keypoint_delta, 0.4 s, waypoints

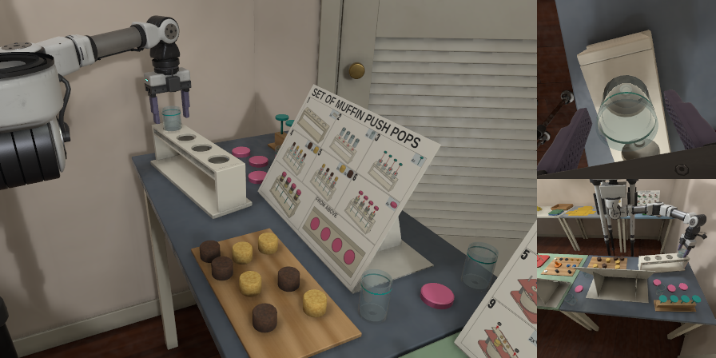R -263 397 1169, 1 100 0, 82 0 57, 75. Base. Camera 550, 0 45 89, 100 0 0

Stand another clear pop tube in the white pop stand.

R503467497 B500500500
